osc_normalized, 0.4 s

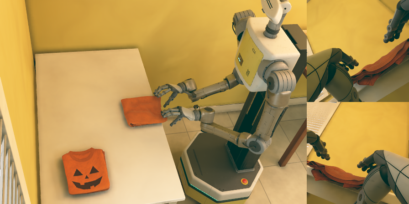R 489 -118 779, 75 47 -46, 53 0 85, 104, tips 9 -9 133, 25 112 135, 7 112 135, -11 113 131. L 489 16 779, 84 0 -54, -54 0 -84, 104, tips 9 9 133, 25 -111 135, 7 -112 135, -12 -113 132. Base. Camera 1049 1306 2365, -23 -65 -72, -97 21 12

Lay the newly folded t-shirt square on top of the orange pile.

[0.169, -0.001, 0.036, 0.002, 0.014, -0.002, -0.71, 0.004, 0.028, -0.001, -0.001, -0.044, 0.001, 0.000, -0.038, -0.002, 0.000, -0.051, 0.000, 0.179, -0.029, 0.019, -0.003, -0.014, 0.001, -0.67, 0.004, -0.038, 0.003, -0.003, 0.065, 0.000, 0.000, 0.045, 0.003, 0.000, 0.044, 0.000, 0.000, 0.000, 0.000]
